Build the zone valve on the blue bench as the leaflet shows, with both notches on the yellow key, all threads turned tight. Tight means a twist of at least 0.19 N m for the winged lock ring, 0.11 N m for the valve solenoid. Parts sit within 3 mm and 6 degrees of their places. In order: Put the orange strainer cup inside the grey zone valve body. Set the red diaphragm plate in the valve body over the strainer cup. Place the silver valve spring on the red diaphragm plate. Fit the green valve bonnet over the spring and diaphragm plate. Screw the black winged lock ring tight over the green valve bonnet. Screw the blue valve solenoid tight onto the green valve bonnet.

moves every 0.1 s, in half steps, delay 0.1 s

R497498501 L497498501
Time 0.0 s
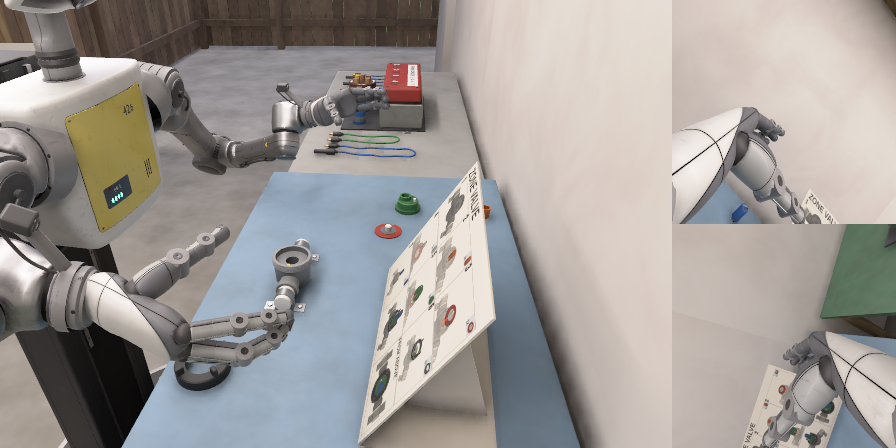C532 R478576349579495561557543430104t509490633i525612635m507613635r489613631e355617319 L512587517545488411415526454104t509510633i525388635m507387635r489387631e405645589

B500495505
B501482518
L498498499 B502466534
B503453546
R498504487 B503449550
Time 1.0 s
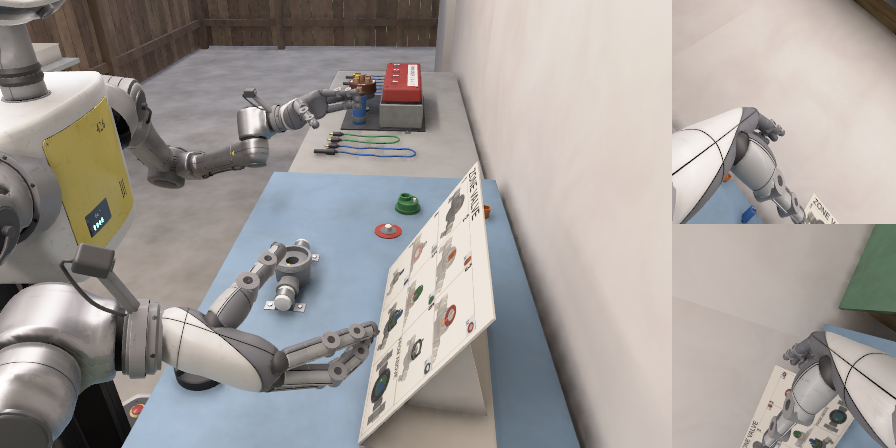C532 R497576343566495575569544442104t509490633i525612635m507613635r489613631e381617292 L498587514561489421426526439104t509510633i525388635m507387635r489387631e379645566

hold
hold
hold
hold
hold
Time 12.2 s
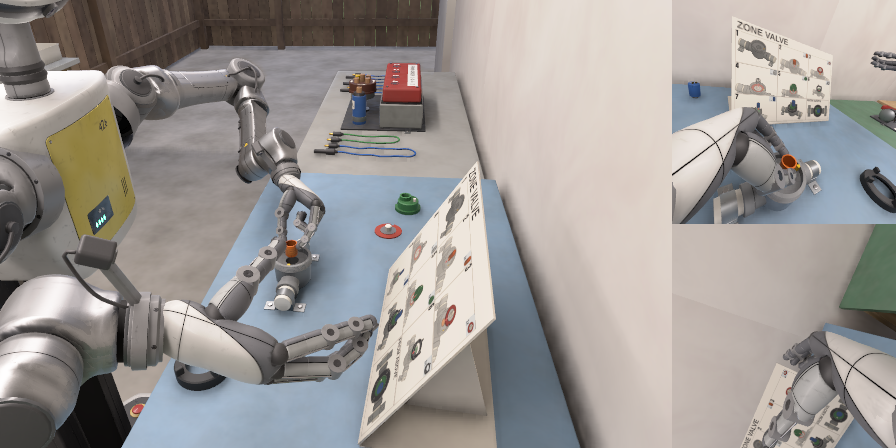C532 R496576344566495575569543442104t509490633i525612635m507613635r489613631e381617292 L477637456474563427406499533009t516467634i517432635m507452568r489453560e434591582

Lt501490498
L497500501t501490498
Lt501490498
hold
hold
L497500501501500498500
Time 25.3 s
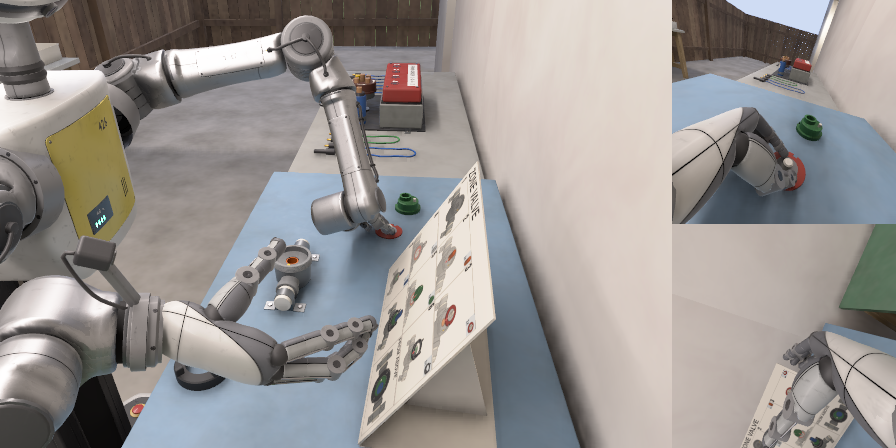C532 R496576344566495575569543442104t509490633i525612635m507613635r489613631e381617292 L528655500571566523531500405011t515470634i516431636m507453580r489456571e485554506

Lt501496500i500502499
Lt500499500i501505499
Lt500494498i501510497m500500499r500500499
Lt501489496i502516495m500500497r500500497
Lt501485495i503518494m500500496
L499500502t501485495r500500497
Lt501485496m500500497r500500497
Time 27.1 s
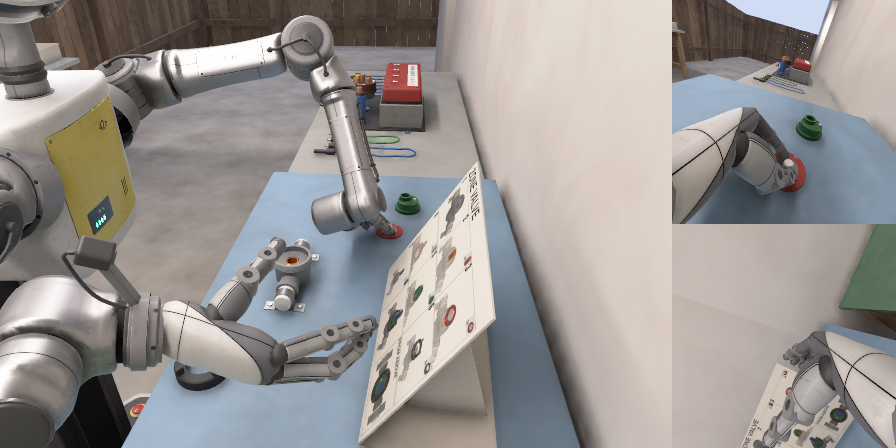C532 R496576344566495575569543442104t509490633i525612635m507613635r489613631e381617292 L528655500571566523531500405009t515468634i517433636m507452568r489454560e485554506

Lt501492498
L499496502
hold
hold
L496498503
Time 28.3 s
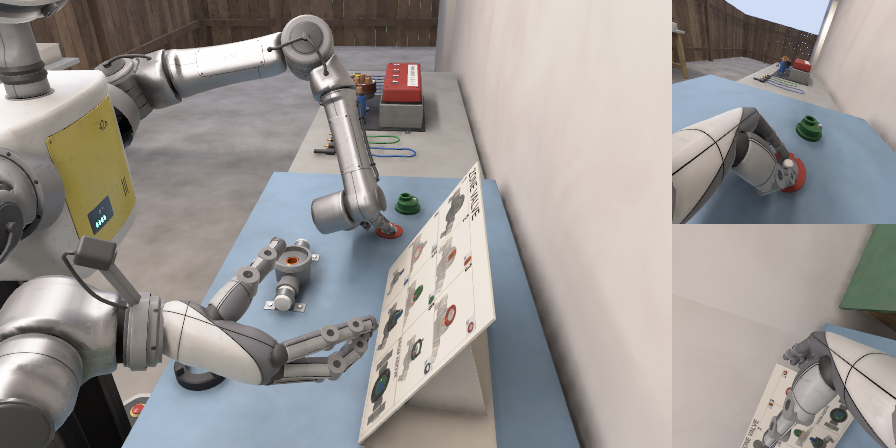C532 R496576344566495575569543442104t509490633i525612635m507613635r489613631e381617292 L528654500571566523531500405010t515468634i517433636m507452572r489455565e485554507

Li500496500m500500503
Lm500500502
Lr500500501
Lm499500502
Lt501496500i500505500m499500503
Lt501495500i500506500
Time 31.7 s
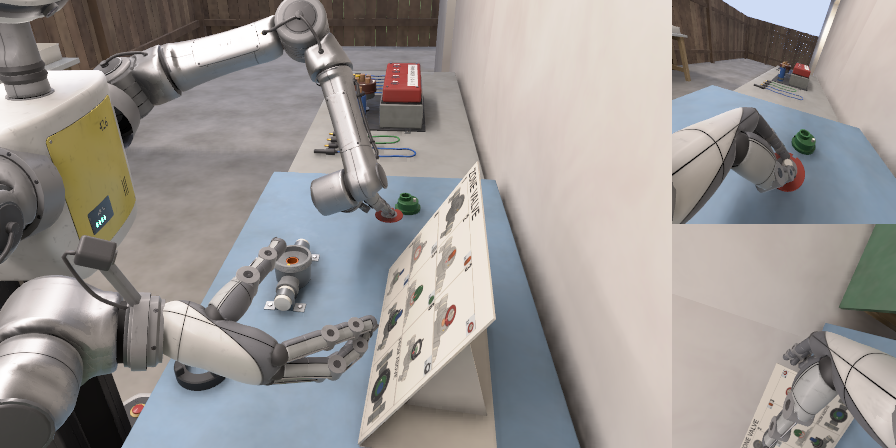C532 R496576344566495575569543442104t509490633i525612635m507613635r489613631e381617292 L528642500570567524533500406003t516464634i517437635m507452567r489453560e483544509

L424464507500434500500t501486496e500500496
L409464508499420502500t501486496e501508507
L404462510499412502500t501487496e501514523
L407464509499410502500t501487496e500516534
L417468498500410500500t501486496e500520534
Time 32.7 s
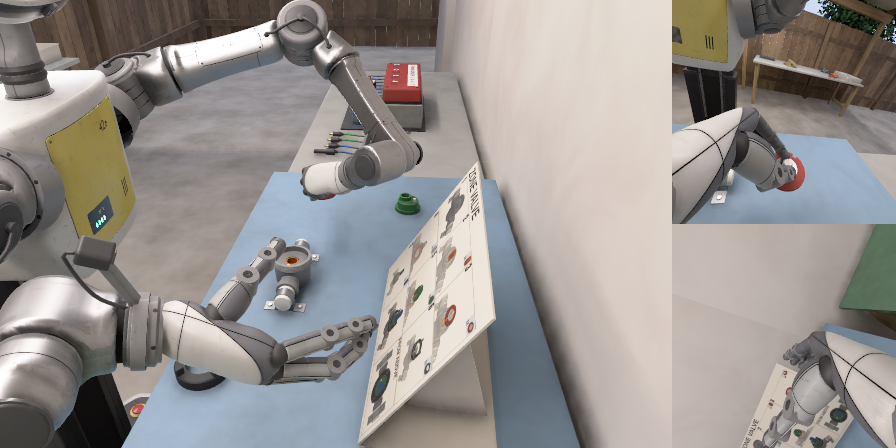C532 R496576344566495575569543442104t509490633i525612635m507613635r489613631e381617292 L490627497492567574599499512003t516464634i517437635m507452567r489453560e482550519

L499510418502410501500t501487496
L500512420500410500500t501487496
L497510430500410500500t501487496
L492506439500410500500t501486496e480514567
L487502448498408499500t501486496e469500583
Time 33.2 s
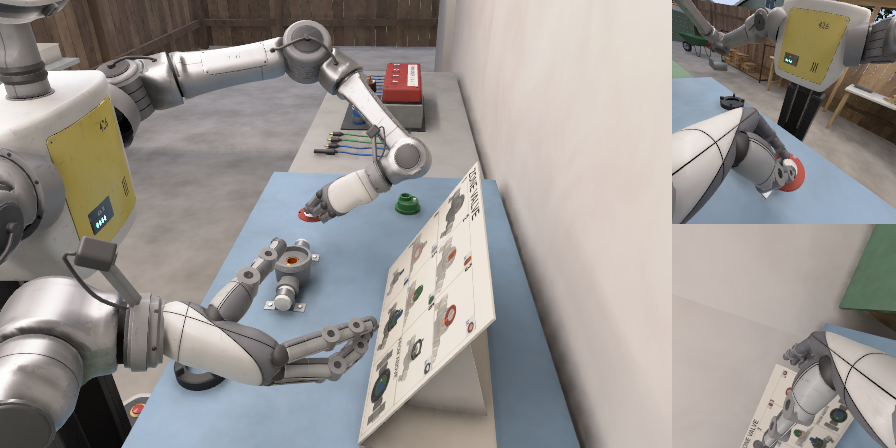C532 R496576344566495575569544442104t509490633i525612635m507613635r489613631e381617292 L487629478445566552568499573003t516464634i517437635m507452567r489453560e482560525

L484500457498408499500t501487496
L480500466498408499500t501487496
L477498472498408499500t501487496
L474496477498410499500t501487496
L473494479498412499500t501487496
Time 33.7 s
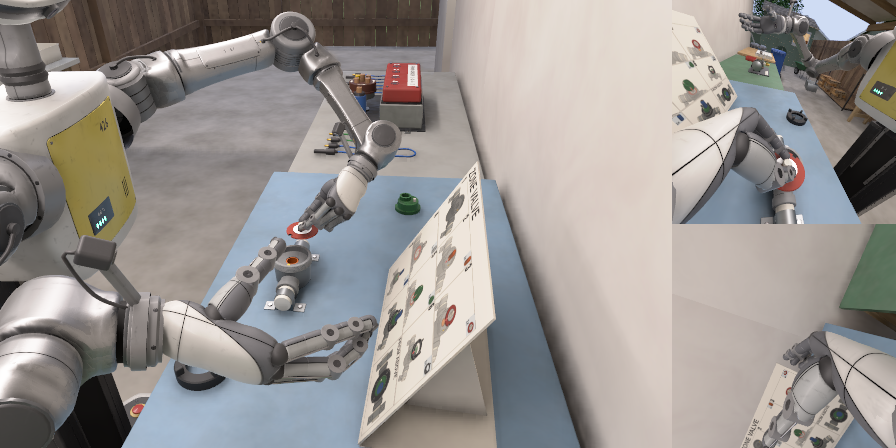C532 R496576344566495575569543442104t509490633i525612635m507613635r489613631e381617292 L482630462425566492488498599003t516464634i517437635m507452567r489453560e471558550

L474500481498422499500t501487496
L476508485498436499500t501487496
L483518489500456500500t500487496
L492526494500474500500t500487496
L496528498500488500500t500486496
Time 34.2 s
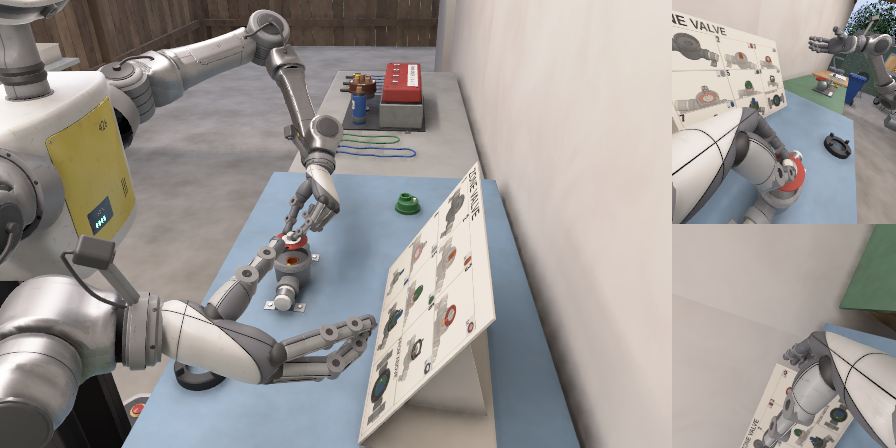C532 R496576344566495575569543442104t509490633i525612635m507613635r489613631e381617292 L477631456443566452434498575003t516464634i517437635m507452567r489453560e455561569

L497522501t500486496
L497512501499498497500t500486496
L497504501t500487496
Lt500487496
Lt500486496
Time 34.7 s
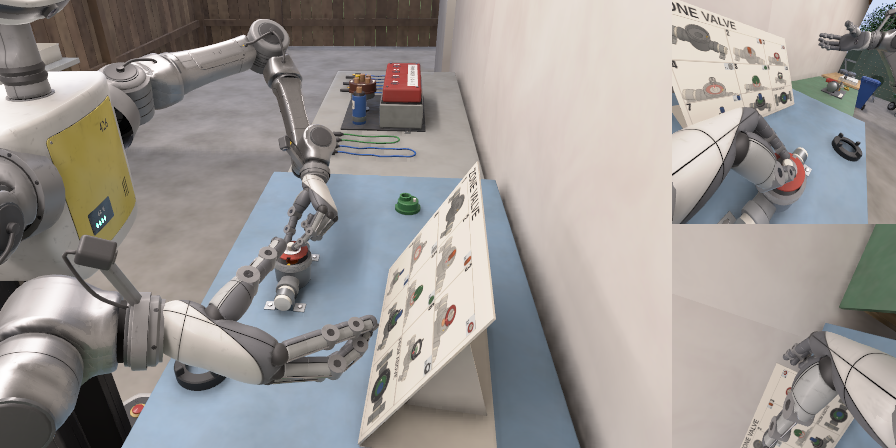C532 R496576344566495575569543442104t509490633i525612635m507613635r489613631e381617292 L477636455446566448430499572003t516464634i517437635m507452567r489453560e454565570

Lt500486496
Lt500486496
Lt500486495
Lt500486495
Lt500486495
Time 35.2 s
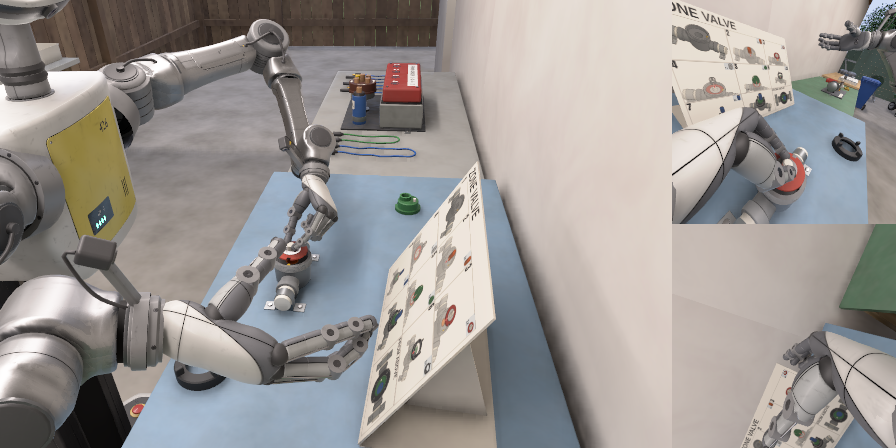C532 R496576344566495575569543442104t509490633i525612635m507613635r489613631e381617292 L477636455446566448430499571003t516463634i517437635m507452567r489453560e454566570

L497500501t500487496
L497502501501502503500t500487496
L496506503501504503500t500487496
L499512502t500487496
L496516503t500487496
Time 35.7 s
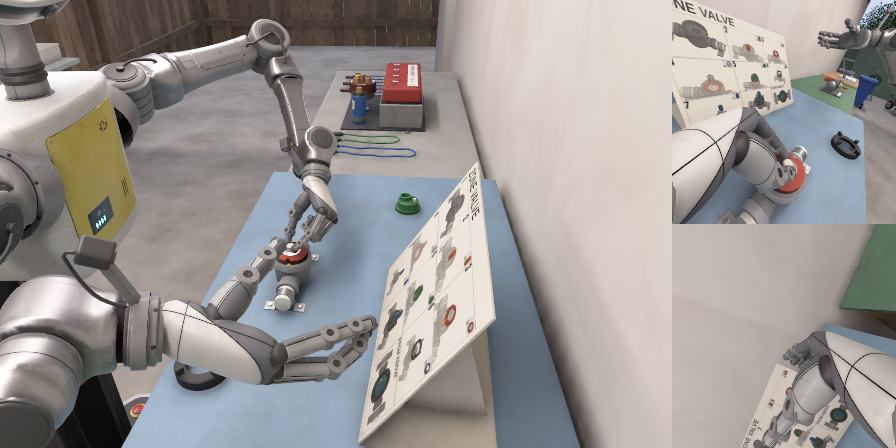C532 R496576344566495575569543442104t509490633i525612635m507613635r489613631e381617292 L477637455445566449431498572003t516464634i517437635m507452567r489453560e455565569

L497516501t500486496
L499514502t500487496
L499518502t500487496
L499520502t501488496i502514495
Lt501488496
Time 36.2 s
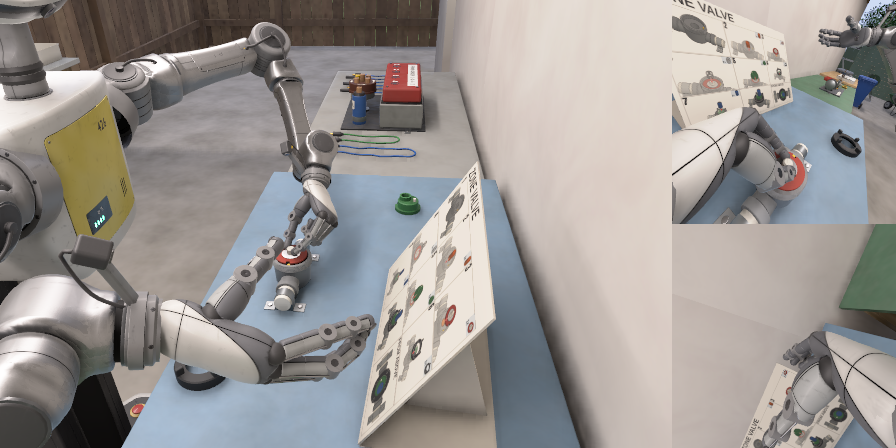C532 R496576344566495575569543442104t509490633i525612635m507613635r489613631e381617292 L477639455444566449432498573003t516463634i517437635m507452567r489453560e455567569

Lt501488496
Lt501487496i502513495
Lt501487496
L499514502t501487496
L499506502t501487497
L499496502t501487497
L498488504t501487497
L496484503t501487496
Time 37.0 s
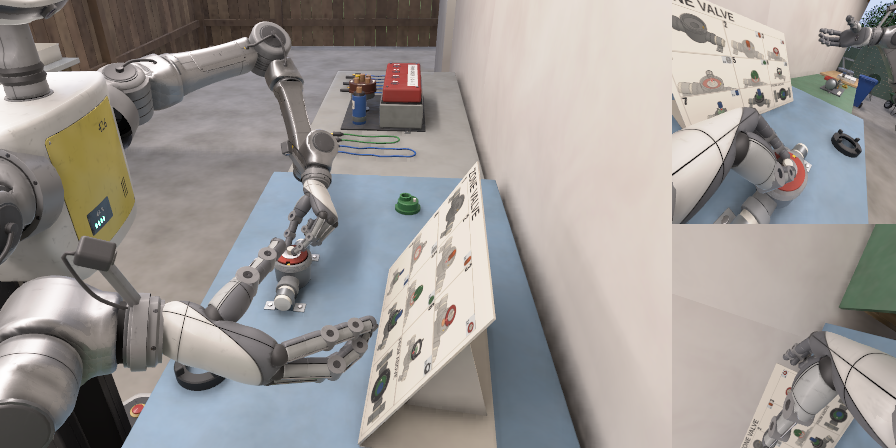C532 R496576344566495575569543442104t509490633i525612635m507613635r489613631e381617292 L477638455444566450431498573003t516464634i517437635m507452567r489453560e455567569

L495484502t501487496
L496488500t501487496
Lt501487496
Lt501487496
Lt501487496i502513496
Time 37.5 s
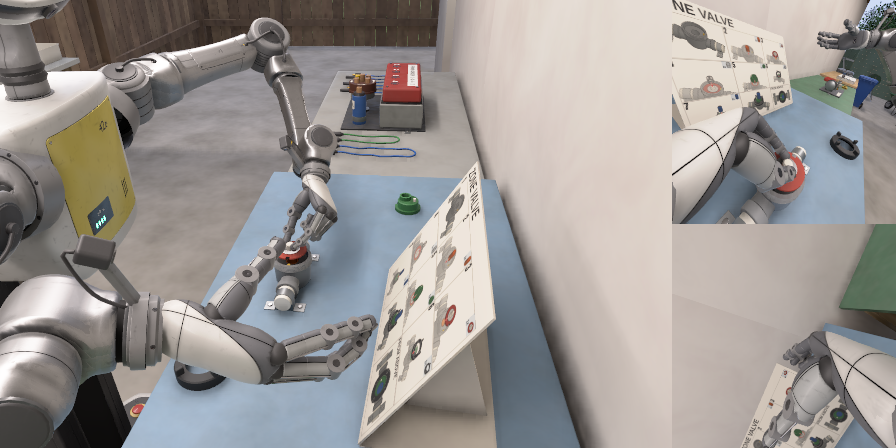C532 R496576344566495575569543442104t509490633i525612635m507613635r489613631e381617292 L477636455445566449431498573003t516464634i517437635m507452567r489453560e455565569

L499498502t501486496
Lt501487496
Lt501487495
Lt501487495
Lt501487495
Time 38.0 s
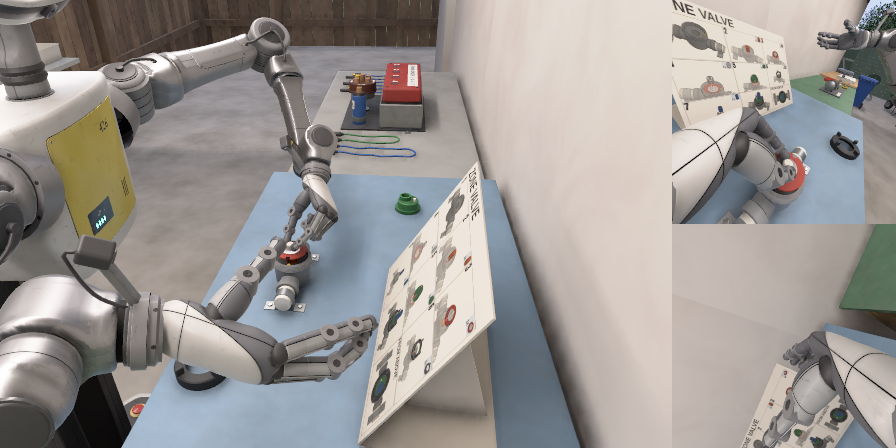C532 R496576344566495575569543442104t509490633i525612635m507613635r489613631e381617292 L477636455445566449431498573003t516464634i517437635m507452567r489453560e455564569

L499500502t501487496
L499502502502502501500t501487496
L499506502t501487496
L497512501502502501500t501487496
L497518501t501487496
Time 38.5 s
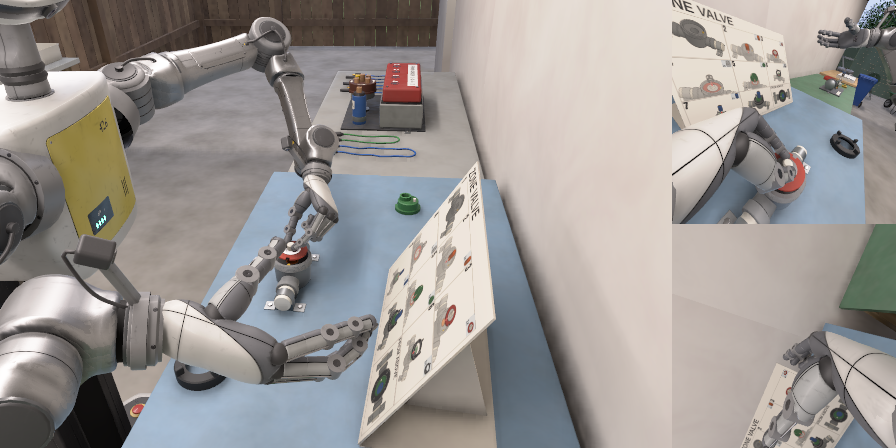C532 R496576344566495575569543442104t509490633i525612635m507613635r489613631e381617292 L477636455444566450432497573003t516464634i517437635m507452567r489453560e455564569

L497518501t501487496
L499516502t501487496
L499518502t501487496
L499520502t501487496
Lt501487496
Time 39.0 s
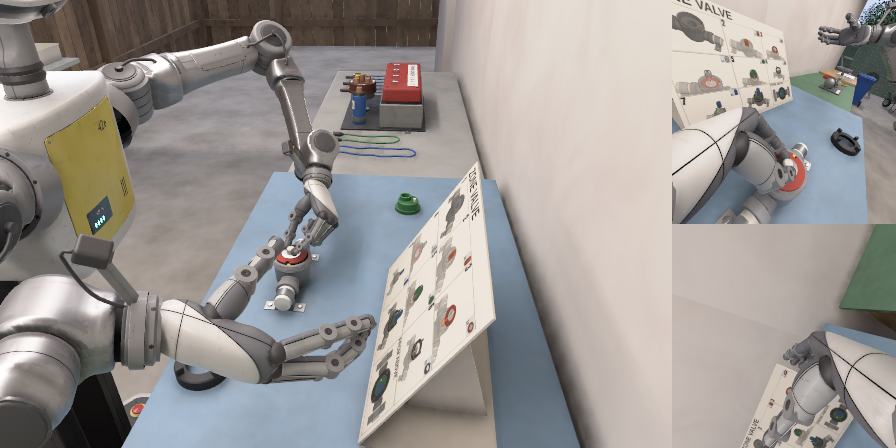C532 R496576344566495575569543442104t509490633i525612635m507613635r489613631e381617292 L477639455443566451432497574003t516464633i517437635m507452567r489453560e456566568

Lt501487496
Lt501487496
Lt501487496
L499516502t501487496
L499506502t501487496
L499496502t501487496
L499488502t501487496
L496484503t501487496
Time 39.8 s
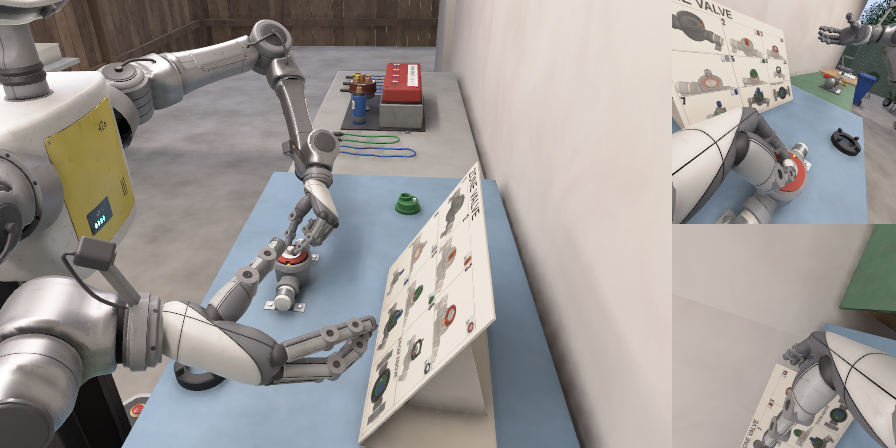C532 R496576344566495575569543442104t509490633i525612635m507613635r489613631e381617292 L477639455443566451432496574004t516464633i517438635m507452567r489453560e456565568

L495484502t501487496
L495488502t501487496
Lt501487496
L499498502t501487496i502513495
Lt501487496
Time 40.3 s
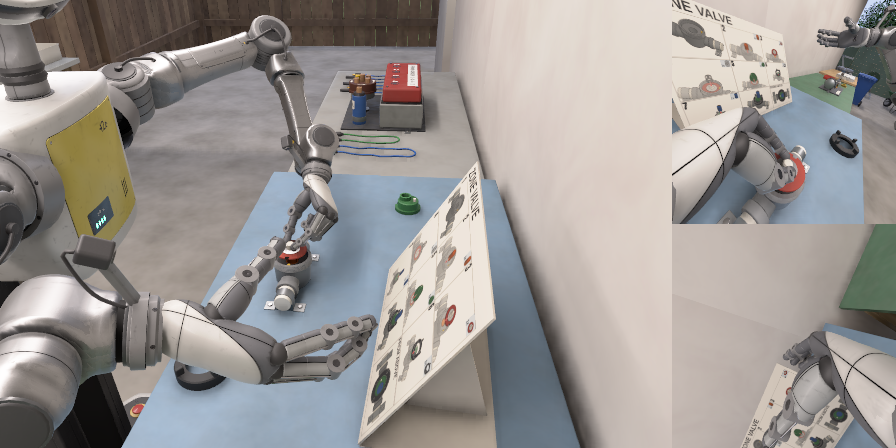C532 R496576344566495575569543442104t509490633i525612635m507613635r489613631e381617292 L477636455443566451432497573004t516464633i517437635m507452567r489453560e456563568

Lt501487496
Lt501487496
Lt501487496
Lt501487496
Lt501487496
L497498501498498499500t501487496
L497498501497494496500t501487496
L499500502t501487496
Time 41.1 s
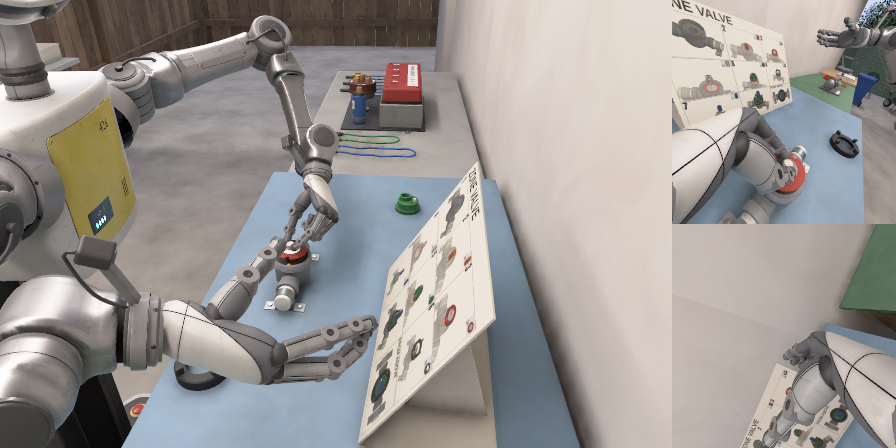C532 R496576344566495575569543442104t509490633i525612635m507613635r489613631e381617292 L477636455444566450432497573004t516464633i517438635m507452567r489453560e455564569

L499502502t501487496
L499508502t501487496
L497514501t501487496
L497518501t501487496
L499518502t501487496
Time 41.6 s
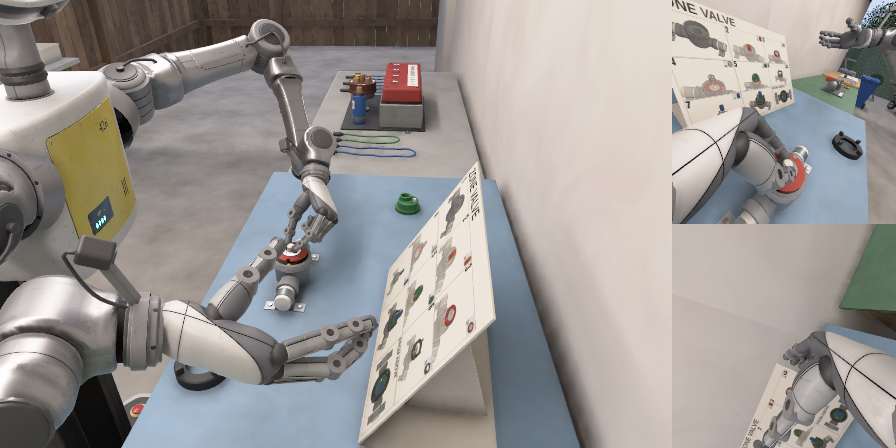C532 R496576344566495575569543442104t509490633i525612635m507613635r489613631e381617292 L477637455446566449430498572004t516464633i517438635m507452567r489453560e455566570

L499514502t500487496
L499518502500498500500t500487497
L499522502t501487497
Lt501487497
Lt501487497
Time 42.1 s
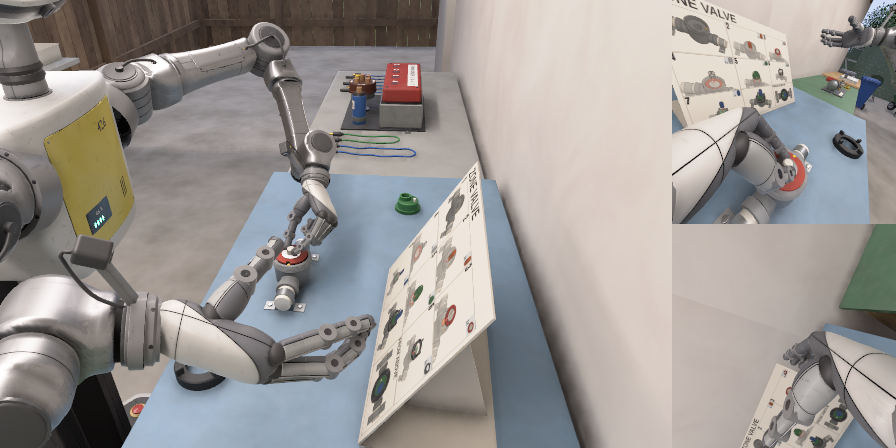C532 R496576344566495575569543442104t509490633i525612635m507613635r489613631e381617292 L477639455445566448430498572003t516463633i517437635m507452567r489453560e455567569

Lt501487496
Lt501487496
L499516502t501487496
L499506502t501487497
L499498502t501487497
L499488502t501487496
L497482501t501487496
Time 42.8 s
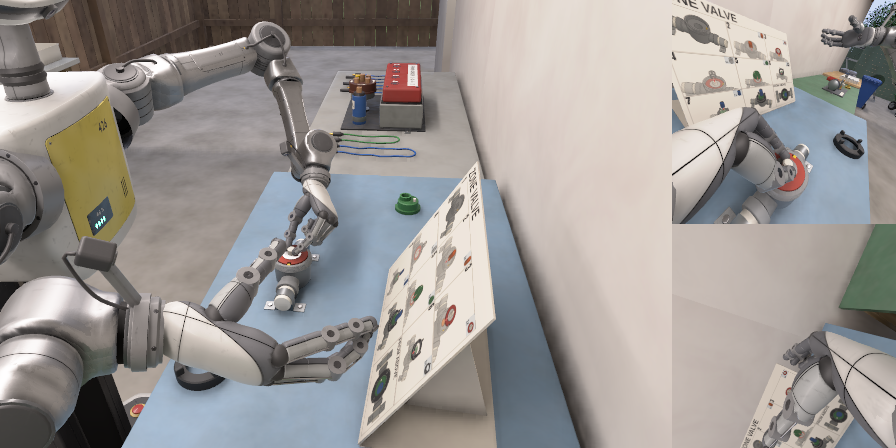C532 R496576344566495575569543442104t509490633i525612635m507613635r489613631e381617292 L477639455445566448430498571003t516464634i517437635m507452567r489453560e455567569

L495482502t501487496
L495490502t501487496
Lt501487496
L500498500t501487496
Lt501487496
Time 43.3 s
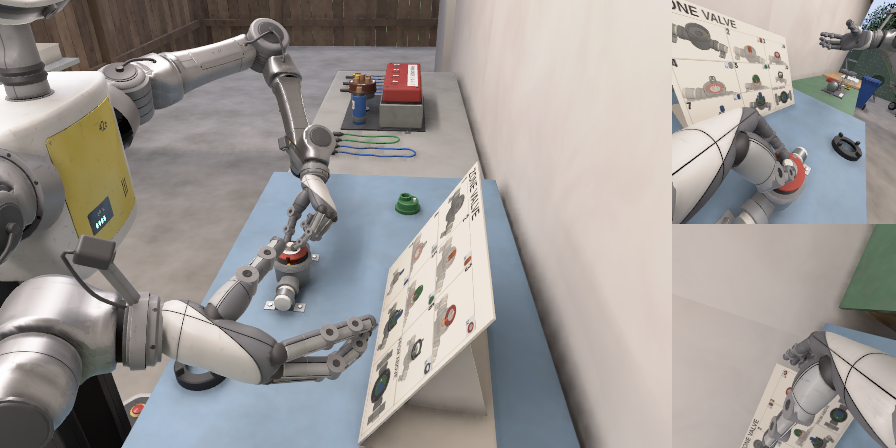C532 R496576344566495575569543442104t509490633i525612635m507613635r489613631e381617292 L477636455446566448430498571003t516464634i517437635m507452567r489453560e454565570

Lt501487496
Lt501487496
Lt501487496
Lt501487496
Lt501487496
L498498504500502500500t501487496
L498498504500504500500t501487496
L497500501500504500500t501487496
L497502501t501487496
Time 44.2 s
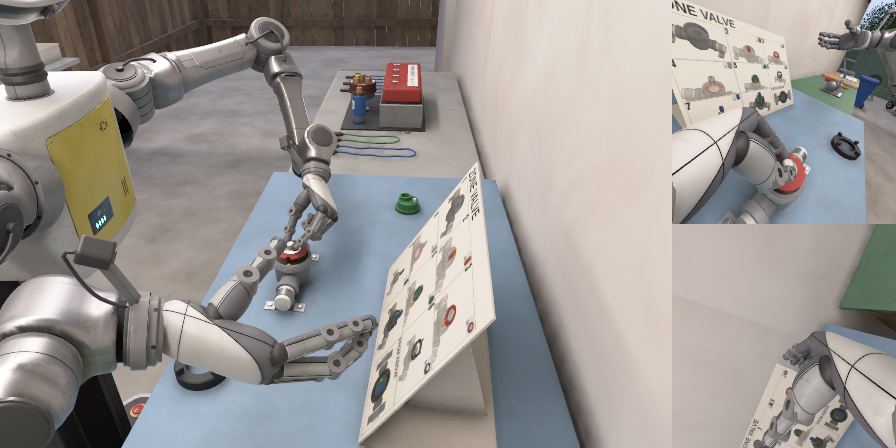C532 R496576344566495575569543442104t509490633i525612635m507613635r489613631e381617292 L477636455445566449431498572003t516464634i517437635m507452567r489453560e455564570

L497506501500502500500t501487496
L499514502t501487496
L499518502t501487496
L497518501t501487496
L497516501t501487496
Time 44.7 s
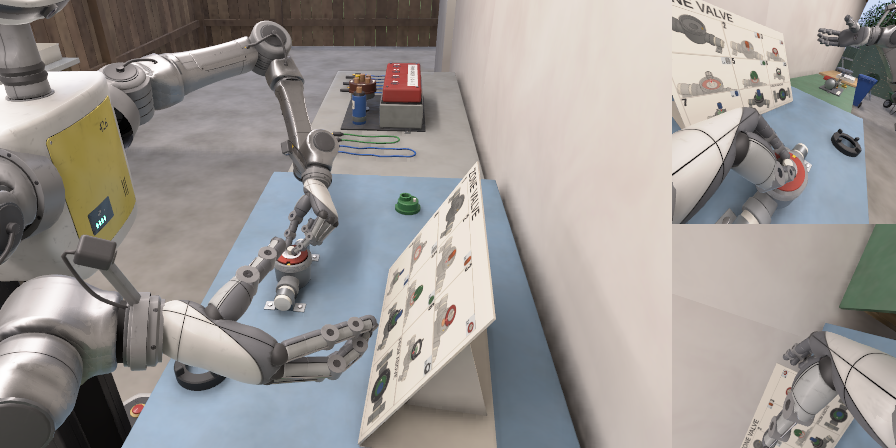C532 R496576344566495575569543442104t509490633i525612635m507613635r489613631e381617292 L477639455444566450432498573003t516463634i517437635m507452567r489453560e456566569

L496518503t501488496
L498514504t500490497
L498512504t500491497
Lt501489497
Lt501487496
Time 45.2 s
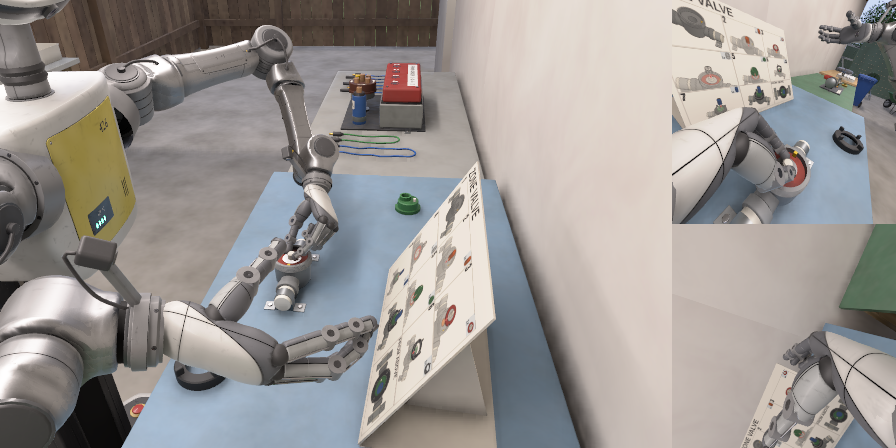C532 R496576344566495575569543442104t509490633i525612635m507613635r489613631e381617292 L477641455444566450432498573003t516463634i517437635m507452567r489453560e456569569

Lt501487496
Rm500499500 Lt501487496
Ri497500500m499484499r500491501 Lt501487496
Ri494500500m498457486r499460495 Lt501487496
Ri493500499m500442461r500434467 Lt501487496
Ri495500499m501456450r500446446 Lt501487496
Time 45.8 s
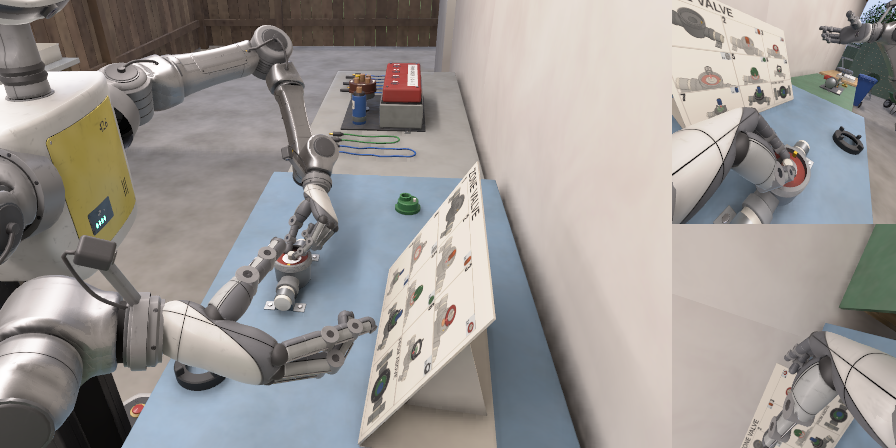C532 R496576344566495575569543442095t509490633i522612635m505591632r488597632e381617292 L477641455444566450432498573003t516463634i517437635m507452567r489453560e456569569

Rm502480463r502475453 Lt501487496
Rr501497474 Lt500487496
Rm500499495r501500491 Lt500487496
Rm500500498r500500495 Lt500487496
Rr500500498 Lt500487496
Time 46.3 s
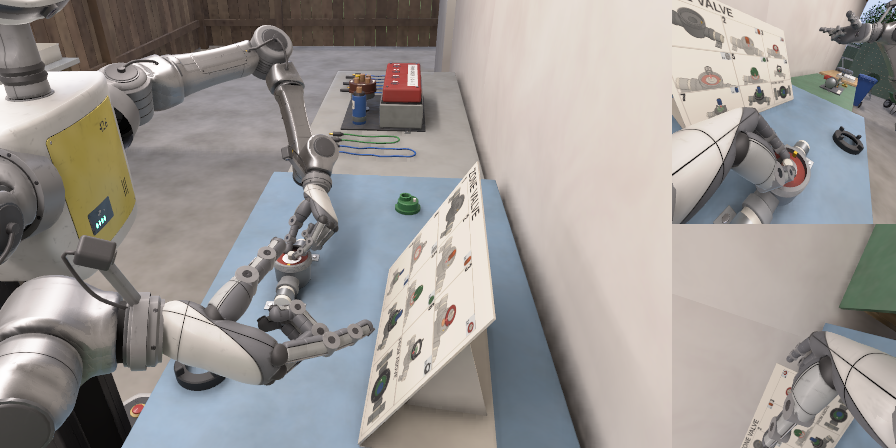C532 R496576344566495575569543442073t509490633i517612634m506547581r489543573e381617292 L477641455444566450432498573003t516463634i517437635m507452567r489453560e456569569

Lt500487496
Lt500487496
Lt500487496
Lt500487496
Lt500487496
Lt500487496
Lt500487496
Lt500487496i502513496
Lt500492497i501509497
Lt500498499i500502499
Lt500501500i500499500
hold
Lt500501500
Lt500501500i500499500
Lt499504500i499497500
Lt499505500i499496499
hold
Lt500501500
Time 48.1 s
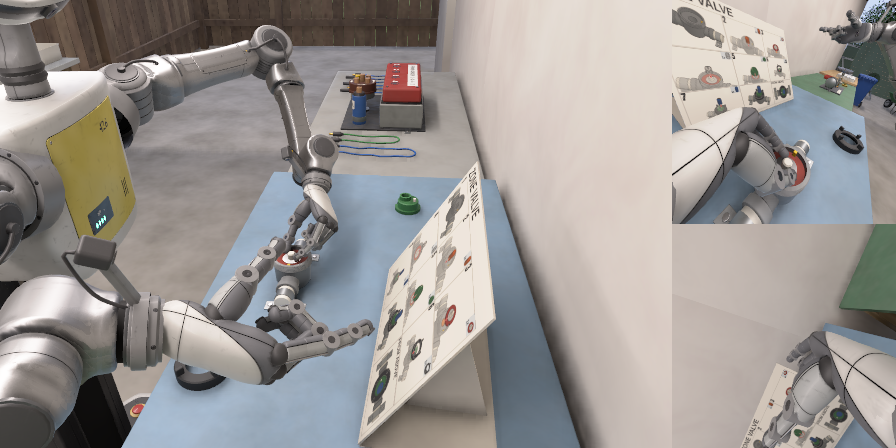C532 R496576344566495575569543442073t509490633i517612634m506547580r489543572e381617292 L477641455444566450432498573011t515469634i516432635m507452567r489453560e456569569

R501500503t501504501i500492502 L499494502t500499500i500500501
R510508503496496500500t501508501i499489502 L499478502
R525522504492490498500t502510500i500487501 L499458506500498500500m500501503r500501503
R547546505486484497500t502510500i500489500 L500434525500494500500i500500499m500501504r500501505
R568568505481478497500t502510500i500490500 L504424552500486500500t500501501i500499500m500501509r500501506
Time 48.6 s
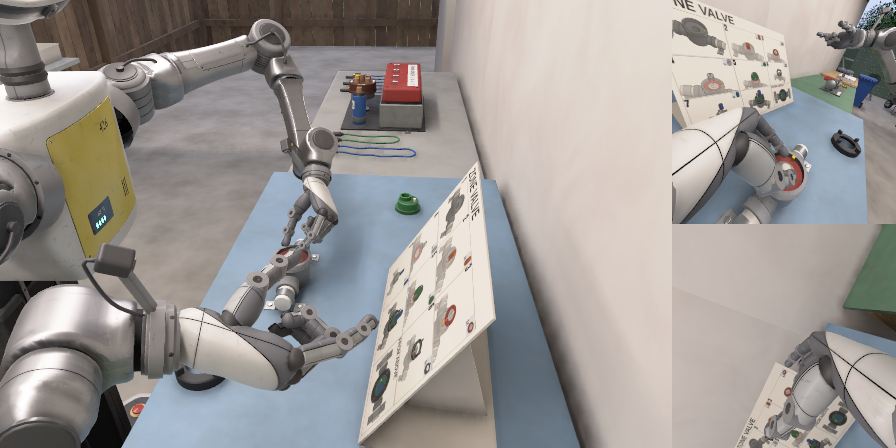C532 R499578345564497577571541443059t510498634i516601636m506547580r489543572e382617292 L477637456444566450432498573011t515468634i516430636m507452568r489453561e455565569

R582580503477474497500t502510500i500490500 L506432590497476501500m500499506r500501506
R590586496472472496500t502510500i500489500e578534524 L505448621497468501500m500500504r500502505
R593586488467474498500t502510500i500489500e589534529 L507454635497464501500m500500502r500502504
R592582477466476500500t502510500i500489500 L507456635498464499500m500500502
R592580468464476499500t502509500i500495500 L509456632500464500500m500500502
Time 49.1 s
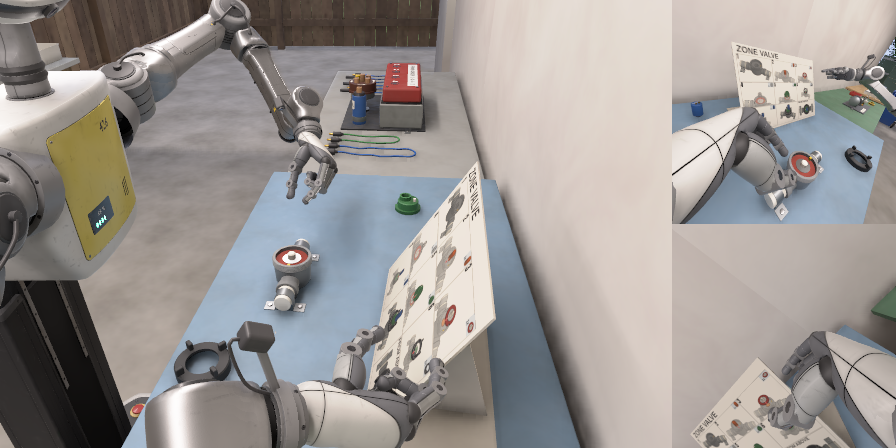C532 R522601344543516589585527454033t513515634i517582636m506547580r489543572e399624297 L480621482460565436415499553012t515470635i516429636m507453576r489457571e429553584

R593578462462478500500t501508500i499496500 L509456632499464502500m500500502
R594576460462484500500t499500500i500494499 L509456632499464502500m500500502
R596572461462490498500i500499500 L508458634498464499500m500500502
R597568463461496497500t500500501i500500499 L507458631498464499500
R597566468462500495500t500502500i500499500 L507458631498464499500
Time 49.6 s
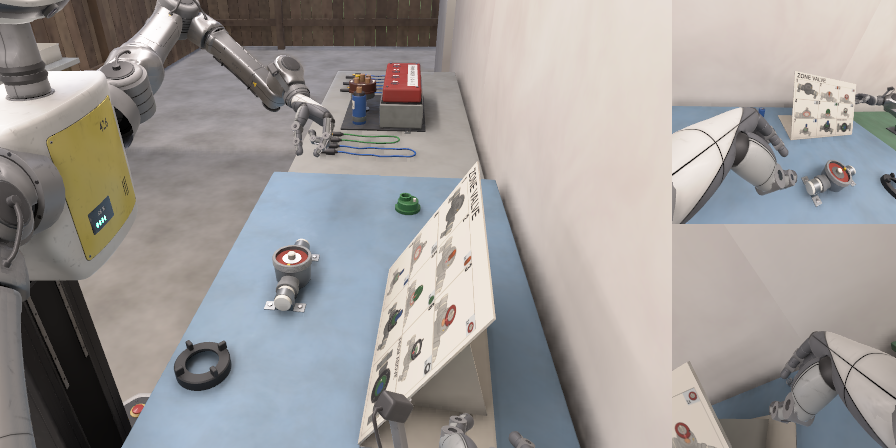C532 R546623335528544585592513463024t514520634i517576635m507547580r489543572e423624305 L483610515483565426403500522012t515470635i516429636m507453579r489457571e396547590

R591568479464504494500t501514497i501487497m500500498r500500498 L506460628500464500500
R581568493471506496500t501503500i500501501m500501500r500500499 L506464624500466500500
R558560511481506497500i499504501m500500501r500500501 L506472615500468500500e454500493
R534548521489504499500r500500501 L504480598498472499500
R516534520 L502486572498480499500
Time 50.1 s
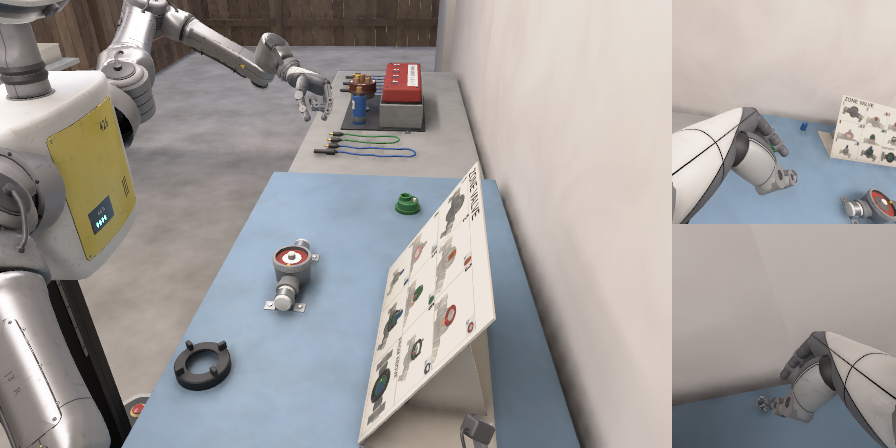C532 R566640332531561573592501461019t514526634i516575636m507547580r489543571e441622315 L487601547506564424400500492012t515470635i516429636m507453580r489457571e376546589

R509518514 L500492546500486500500
R502510508 L501496519
R501504503
hold
hold
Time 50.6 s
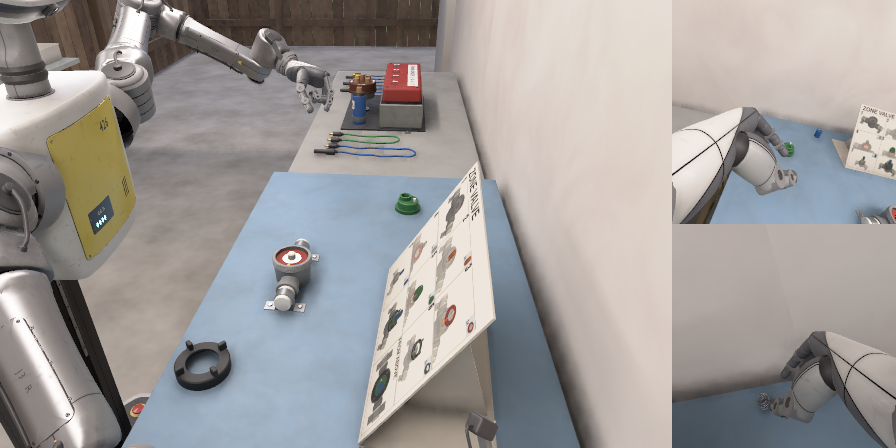C532 R568645335531563571592500460020t514525634i516576636m507547581r489543571e443623318 L487600555513564424401500484012t515470635i516429636m507453580r489457571e372545588

hold
hold
hold
R496498498 L497498496
R495496497
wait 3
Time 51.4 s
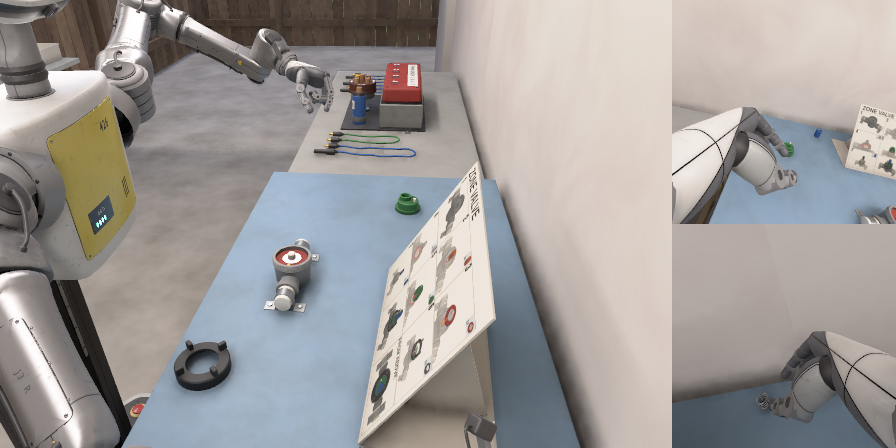C532 R567644335531563571591500460020t514525634i516576636m507547581r489543571e443623317 L487599555512564424401500484012t515470635i516429636m507453580r489457571e372545588

R500506509500506500500
R502514522500510500500
R504524534501516498500e492522511
R507530542501518498500e494524515
R509532539500514500500 L498498499
